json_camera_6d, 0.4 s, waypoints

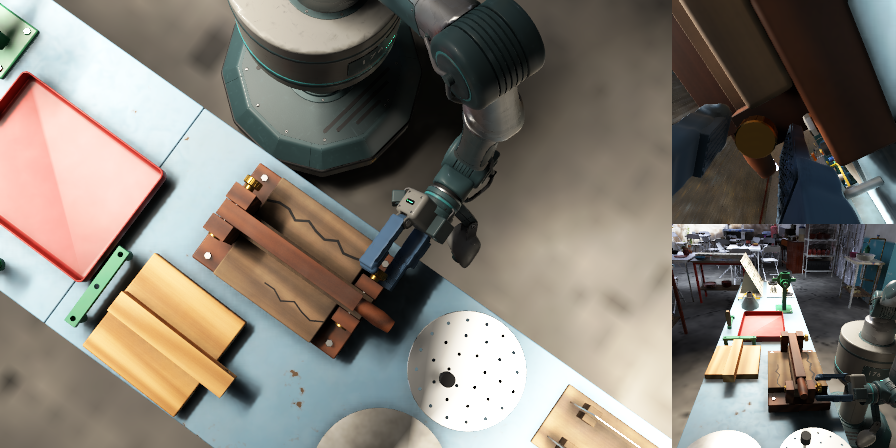R 83 93 1246, -58 81 -7, 58 48 66, 44. Base. Camera 1314, 0 -9 -100
{"arm": {"position": [0.083, 0.093, 1.246], "rotation": [-0.569, -0.338, 0.749, 0.584, 0.476, 0.658], "gripper": 0.044}, "base": [0.000, 0.000, 0.000]}

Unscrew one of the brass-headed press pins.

{"arm": {"position": [0.083, 0.092, 1.233], "rotation": [-0.107, 0.018, 0.994, 0.806, 0.587, 0.076], "gripper": 0.019}, "base": [0.000, 0.000, 0.001]}
